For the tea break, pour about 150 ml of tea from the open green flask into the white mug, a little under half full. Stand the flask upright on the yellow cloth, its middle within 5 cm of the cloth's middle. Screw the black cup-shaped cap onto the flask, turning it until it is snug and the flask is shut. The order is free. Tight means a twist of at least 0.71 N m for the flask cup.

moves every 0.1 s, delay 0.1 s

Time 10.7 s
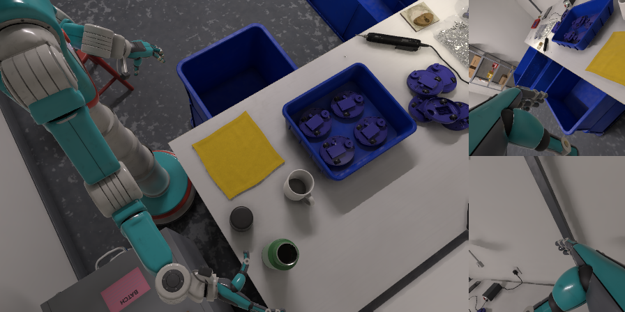C572 R516655244583515553554500416064t510476570i514587570m503588571r492588568l480583555e445651283 L446684371500600500416500446063t510508581i514431582m503430583r492430580l481431568e389668388

R498519501e501520500 L499520501e503521501
R498519501e501520499 L498519501e503521502
R498521501e502520500 L498521500e502521502
R498520501e502520500 L498521500e502521501
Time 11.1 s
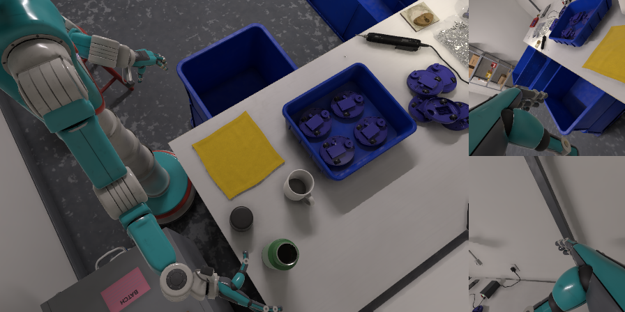C572 R516662244583515553554500416064t510476570i514587570m503588571r492588568l480583555e445658283 L446692371500600500416500446063t510508581i514431582m503430583r492430580l481431568e389675389

R498519500e502520500 L499520500e502521500
R498520500e502520499 L499521501e502521500
R499520501e501520500 L499520501e502521500
R499520501e501520500 L498520500e501521499
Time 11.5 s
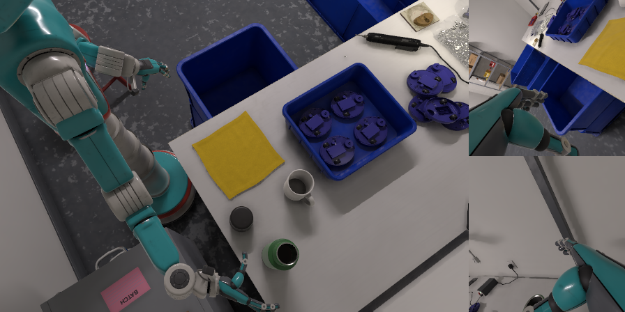C572 R516672244583514553554500416064t510476570i514587570m503588571r492588568l480583555e445669283 L446702371500600500416500446063t510508581i514431582m503430583r492430580l481431568e390686390

R498519501e501520500 L498519500e502521499
R498518501e501520500 L499520500e502521499
R498519501e502520500 L499520501e502521499
R498521500e502520500 L499521501e501521499
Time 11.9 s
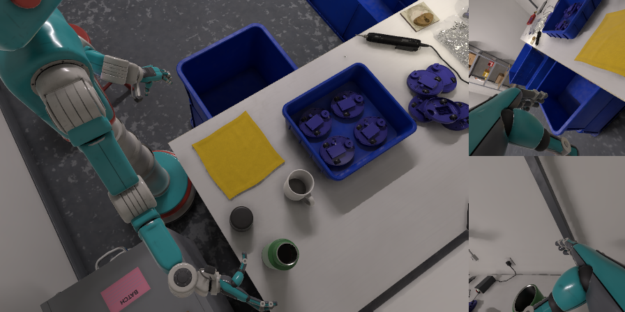C572 R516681244583515553554500416064t510476570i514587570m503588571r492588568l480583555e446678283 L446711371500600500416500446063t510508581i514431582m503430583r492430580l481431568e390695390

R498520500e502520500 L498521500e501521499
R498519501e502520500 L498520500e501521499
R498519501e501520500 L499520500e502521500
R499520501e502520500 L499520500e502521500
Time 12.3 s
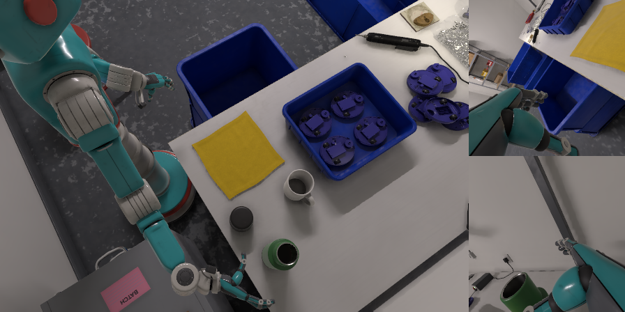C572 R516690244583515553554500416064t510476570i514587570m503588571r492588568l480583555e446687284 L446720371500600500416500446063t510508581i514431582m503430583r492430580l481431568e390704390

R499519501e502520500 L499520500e502521499
R498519501e502520500 L498520501e501521499
R498519501e502520500 L498520501e501521500
R498517501e502520500 L499518500e503521499
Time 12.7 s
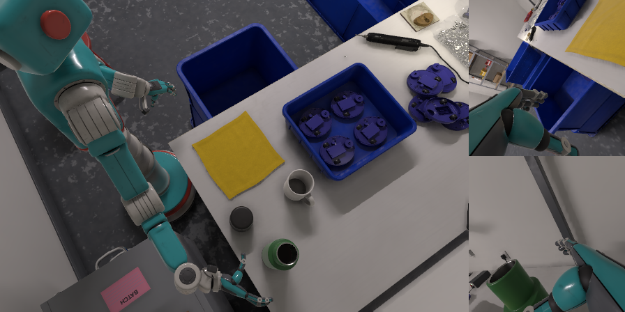C572 R516699244583515553554500416064t510476570i514587570m503588571r492588568l480583555e446696284 L446728371500600500416500446063t510508581i514431582m503430583r492430580l481431568e390713390

R498513500e501520499 L499514500e505521498
R499510500e501515499 L499511501e503516499
R499507501e501509500 L499507501e502510499
R498503501 L498504500e501504499
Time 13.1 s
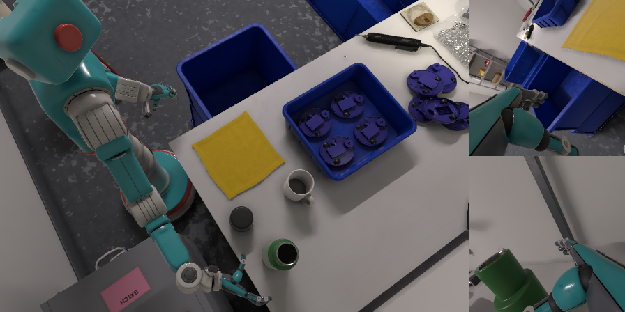C572 R516704244583515553554500416064t510476570i514587570m503588571r492588568l480583555e446702284 L446733371500600500416500446063t510508581i514431582m503430583r492430580l481431568e391720390

L498502500
hold
hold
R499502501 L499502500
R499508501e503507501 L499508500e501508499
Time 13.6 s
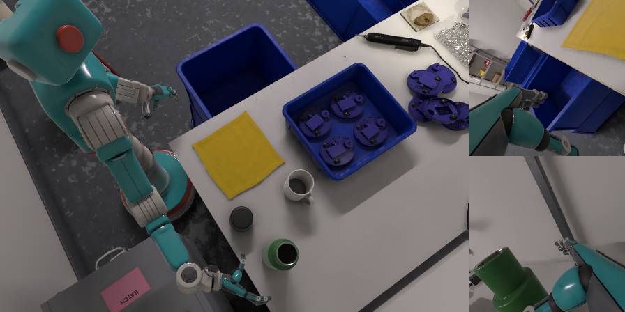C572 R516704244583515553554500416064t510476570i514587570m503588571r492588568l480583555e446703284 L446734371500600500416500446063t510508581i514431582m503430583r492430580l481431568e391720390

R498516501e503516501 L499517500e501517500
R498522500e503521501 L499523501e500522500
R499524500e503521501 L499525501e499522500
R499523501e503521501 L498524500e500522500
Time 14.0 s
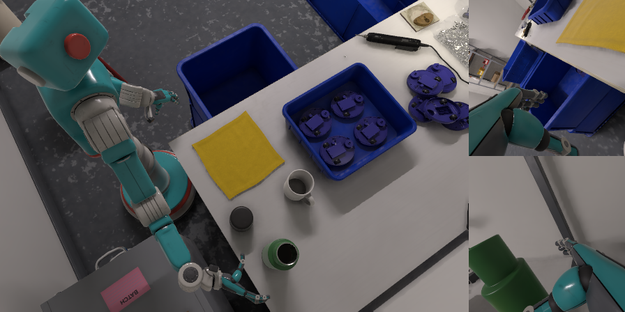C572 R516712244584515553554500416064t510476570i514587570m503588571r492588568l480583555e447708284 L446742371500600500416500446063t510508581i514431582m503430583r492430580l481431568e391726390

R498519501e502521501 L498519500e502522500
R498511500e502517500 L499511500e505518499
hold
hold
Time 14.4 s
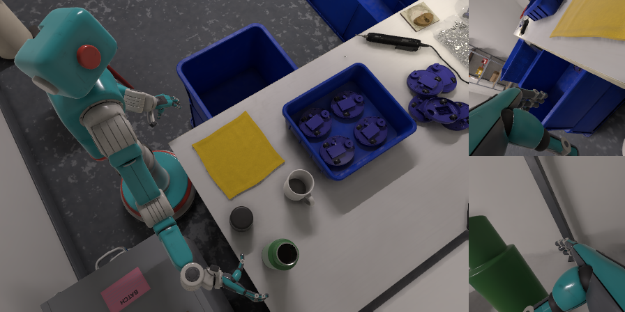C572 R516719244584515553554500416064t510476570i514587570m503588571r492588568l480583555e448718285 L446748371500600500416500446063t510508581i514431582m503430583r492430580l481431568e391735390

hold
hold
hold
R505499506t500502502i500498501m500499500r500498502l500499501
R513499512500500499500t500506504i500497502m500498501
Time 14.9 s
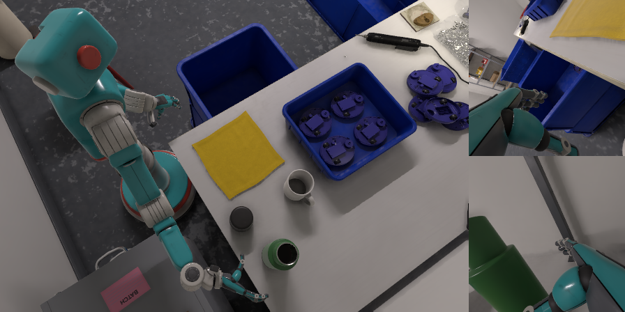C572 R516719244583515553554500416064t510476570i514587570m503588571r492588568l480583555e448718285 L446748371500600500416500446063t510508581i514431582m503430583r492430580l481431568e391735390

R521499518t500504503r500499501l500500499
R527499522501500499500t501500500i500501500m500500501r500501499
R526500521t500496497i500502498m500501499
R521500516i500502498l499502497
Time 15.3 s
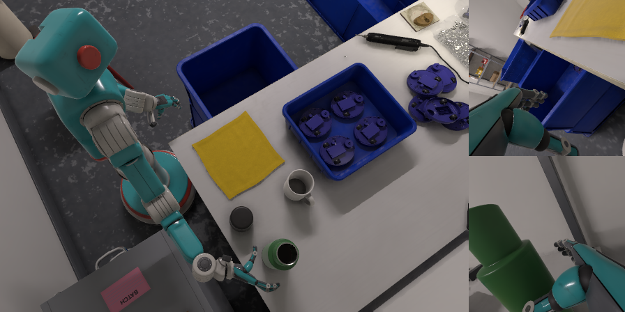C572 R525719250584513553554500416064t510480573i514585572m503586572r492587569l480581557e452718288 L446748371500600500416500446063t510508581i514431582m503430583r492430580l481431568e391735390

R514500511t500497498m500501499
R508500507
hold
hold
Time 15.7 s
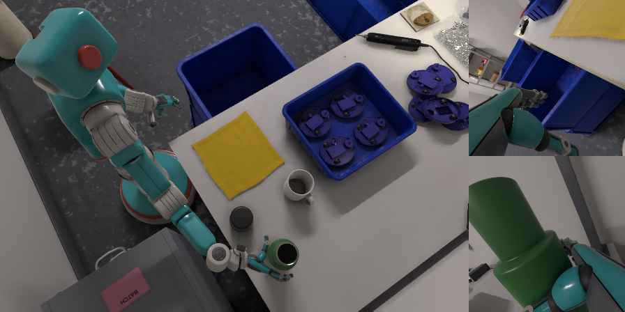C572 R532719256584513553554500416064t510475570i514587570m503588570r492588568l480582556e456718291 L446748371500600500416500446063t510508581i514431582m503430583r492430580l481431568e391735390

hold
Rt500504503i500495504m500495504r500495504l501497503
Rt500504504
Rt500503503r500495504
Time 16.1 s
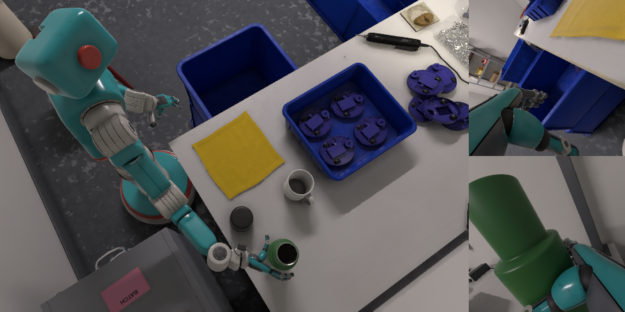C572 R532719256584513553554500416064t510477571i514585572m503586572r492586570l480580558e456718291 L446748371500600500416500446063t510508581i514431582m503430583r492430580l481431568e391735390

R499499501t500502501i500500501m501500500r500496503l501499501
Rt500504502i500499501m500500499
Rt500505503i500497502m500499501r500497502l500499501
Rt499505503m500498501r500497502l500499501
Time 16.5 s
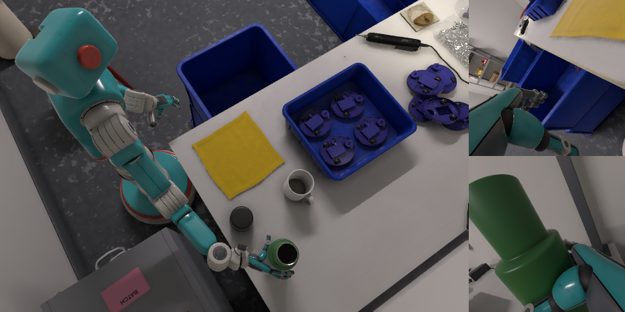C572 R532719256584513553554500416064t511480574i514582574m503583574r492580574l481577561e456718291 L446748371500600500416500446063t510508581i514431582m503430583r492430580l481431568e391735390

Rt499504503m500497502l500498501
Rt499504503i500498502r500497502l500498502
Rt500504502i500498501m500498501
Rt500504502i500497502m500498502r500498501l500498501
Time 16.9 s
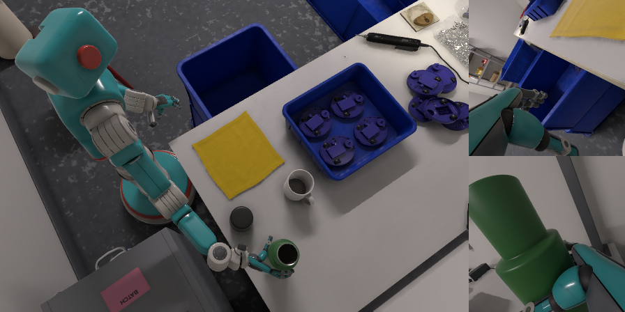C572 R532719256584513553554500416064t510485577i514579577m503580576r492577577l481575563e456718291 L446748371500600500416500446063t510508581i514431582m503430583r492430580l481431568e391735390

Rt500505502i500496501m500497502r500497502l500497502
Ri500497501m500497502
Rt500504502i500497502m500497502r500497502l500498502
Rt500503501
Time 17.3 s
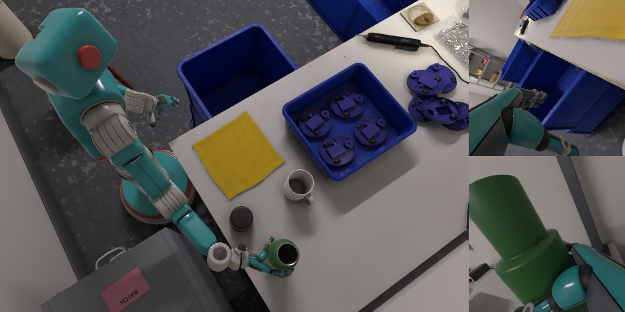C572 R532719256584513553554500416064t510489579i514575578m503577578r492574578l481572565e456718291 L446748371500600500416500446063t510508581i514431582m503430583r492430580l481431568e391735390

Rt500503501i500497501m500498501r500498501l500498502
Rt501504501i500496502m500497501r500497501
Ri500496502r500497501l500497502
Rt501503501m500498501
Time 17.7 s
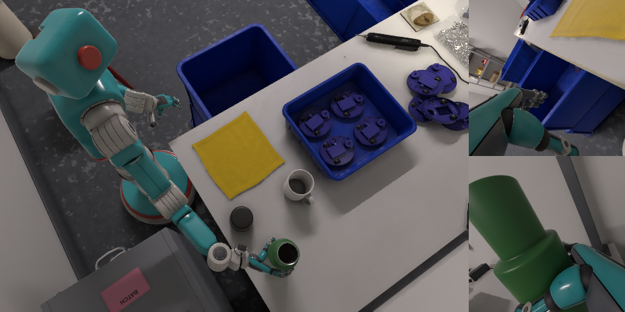C572 R532719256584513553554500416064t510491579i514574579m503574579r492572579l481571566e456718291 L446748371500600500416500446063t510508581i514431582m503430583r492430580l481431568e391735390

Rt500505502i500496502m500498502
Rt500507502i500495502m500497502
Rt501510502i500494502m500497501
Rt501512503i499493503m500496501r500498501
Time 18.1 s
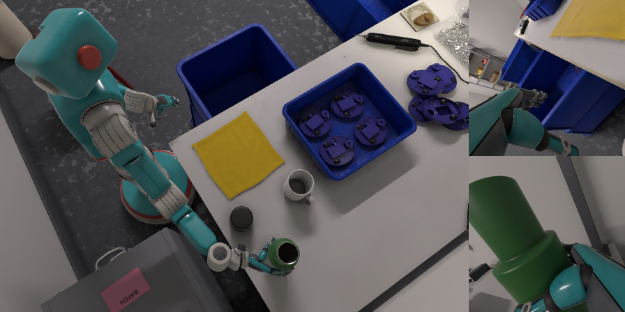C572 R532719256584513553554500416064t510492580i514573580m503572581r492572580l481570567e456718291 L446748371500600500416500446063t510508581i514431582m503430583r492430580l481431568e391735390

Rt501513502i499492503m500495501r500497501
Rt501514502i499491503r500496501
Rt501516502i500489503
Rt500517502i500489503m500495501r500496501
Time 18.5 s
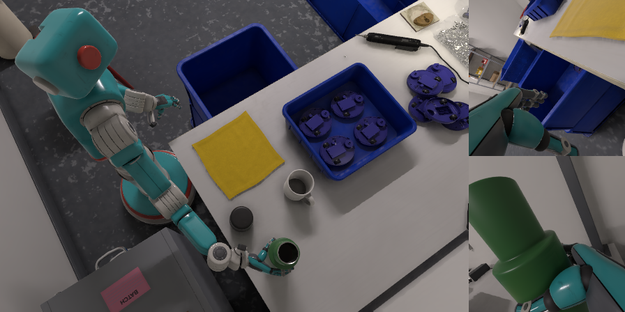C572 R532719256584513553554500416064t510492580i513573580m503572581r492571580l481570567e456718291 L446748371500600500416500446063t510508581i514431582m503430583r492430580l481431568e391735390

Rt500519502i500489503m500494501
Rt500520502i500489503m500493501
Rt501522502i500488503r500495501
R499496500t501523501m500492501
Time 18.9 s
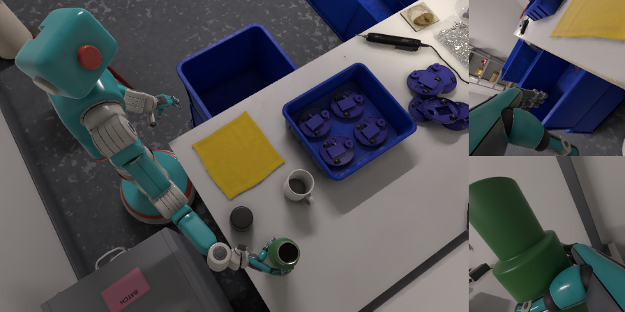C572 R532719256584513553554500416064t510492581i514572580m503571581r492571580l481570567e456718291 L446748371500600500416500446063t510508581i514431582m503430583r492430580l481431568e391735390

R499491501t501525501i499487503
R498486501t501526501i500486503m500491501
R497483501t502527500m501490501r501494502l501498501
R497486501t503529500i501485504m501489501
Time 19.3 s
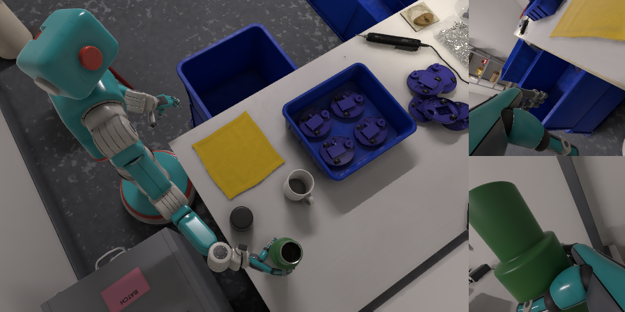C572 R533716256584513553554500416064t509493581i513572580m502572581r491572580l481570567e456718290 L446748370500600500416500446063t510508581i514431582m503430583r492430580l481431568e391735390

R498490501t503530500i501484504r501492502
Rt503531499i501482504m501487501r501490502
Rt503532499l500499501
Rt503534498i500481504
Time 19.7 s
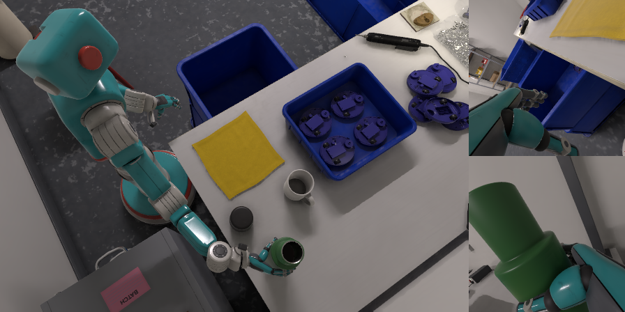C572 R533714256584513553554500416064t509493581i513573580m502572581r491572580l481570567e456717290 L446748371500600500416500446063t510508581i514431582m503430583r492430580l481431568e391735390

R497495502t503535498i500480504m501486502
R496490504501498501500t503537497m501485501r502490502l500497502
R496483509503496502500t503538496i501479503
R495475515505494504500t504539496i501478504m502484501
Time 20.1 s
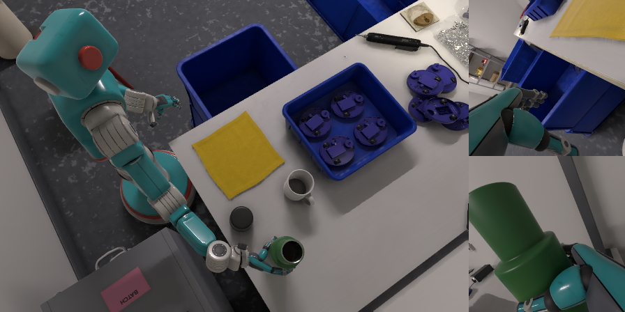C572 R532711257582513556556503417064t509494581i512573580m502572582r491572580l480570567e455718289 L446748371500600500416500446063t510508581i514431582m503430583r492430580l481431568e391735390

R494471523507492505500t504541495i501477504r502489502
R493471531509491507500
R494476539510490509500t503543494i501476504m501483501
R496483545511491511500t503544493i501475503m501482501r501488502
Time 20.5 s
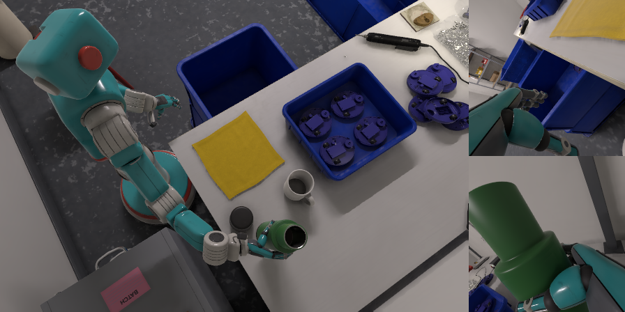C572 R530701268574514566564516425064t509494581i513573580m502572582r491572580l481570567e454717288 L446748371500600500416500446063t510508581i514431582m503430583r492430580l481431568e391735390

R497489548511491512500t503545492i500474503l500497502
R497493549511491513500t504546491m501481501
R497498549511491513500t505548491i500473503m501480501
R497503547512492512500t505549490r501487503
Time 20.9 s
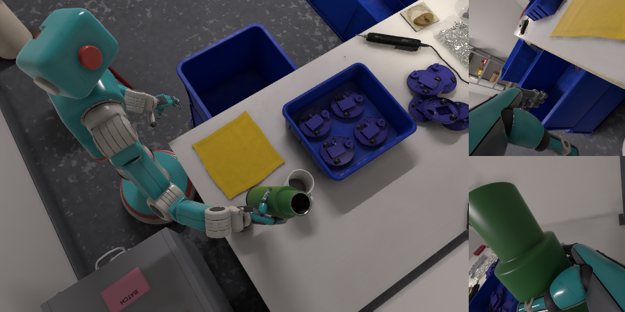C572 R529698291561515578568542439064t508494581i513572580m502572582r491572580l481570567e455718291 L446748371500600500416500446063t510508581i514431582m503430583r492430580l481431568e391735390

R496511543512493511500t506550488i500472502m501479500
R496519540512493511500
R496526537512493511500r501485503
R496531535513493511500
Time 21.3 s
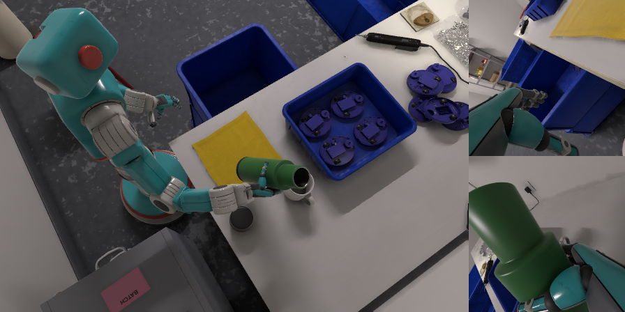C572 R528706309551509585565561455064t508494581i513572580m502572582r491572580l481570567e455722296 L446748371500600500416500446063t510508581i514431582m503430583r492430580l481431568e391735390

R495531532512494511500
R495529528511495511500
R496525522511496511500
R497520515510497510500
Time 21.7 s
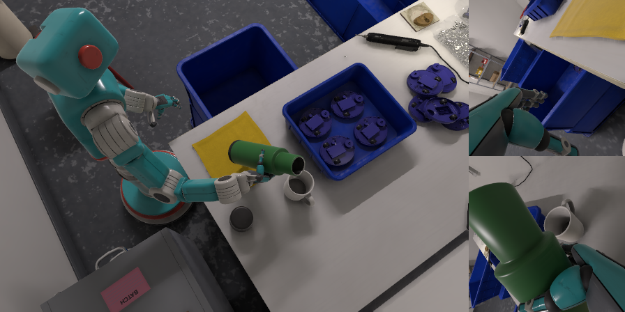C572 R526719321544502590557577471064t507494581i513572580m502572582r491572580l481571566e453727303 L446748371500600500416500446063t510508581i514431582m503430583r492430580l481431568e391735390

R498515508508498510500t508550488l499496502
R499512504506499511500
R499509501506500510500
R499507500505500509500t509550488m500478500r500484503l499498501
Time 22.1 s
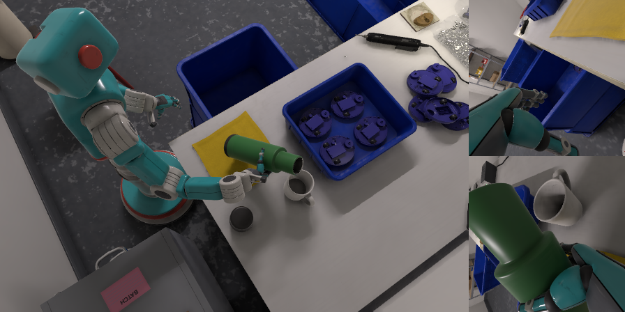C572 R526725323542499591546586480064t507494581i513572580m502572582r491572580l481570566e453727304 L446748371500600500416500446063t510508581i514431582m503430583r492430580l481431568e391735390

R499505500504500507500
R499502500503500505500
R499500500502500503500
R498499500t510550488r500483503
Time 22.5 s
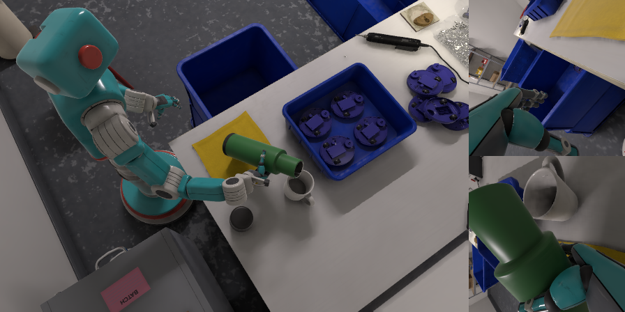C572 R527727323542498591540590483064t508494581i513572580m502572582r491572580l480571566e454727304 L446748371500600500416500446063t510508581i514431582m503430583r492430580l481431568e391735390

hold
hold
hold
hold
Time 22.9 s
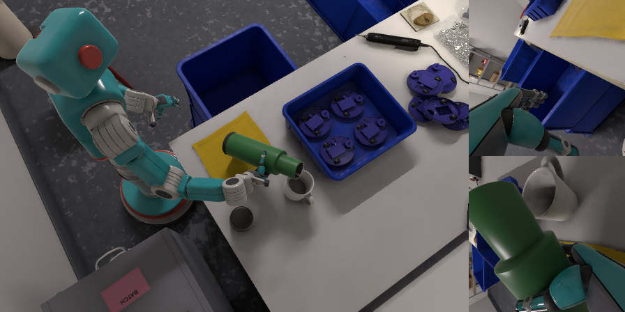C572 R526727323542498591540590483064t511494581i513572580m502572582r491572580l480570566e454727304 L446748371500600500416500446063t510508581i514431582m503430583r492430580l481431568e391735390

R499498500501500502500
hold
Rt506549488m501477500l500498501
hold
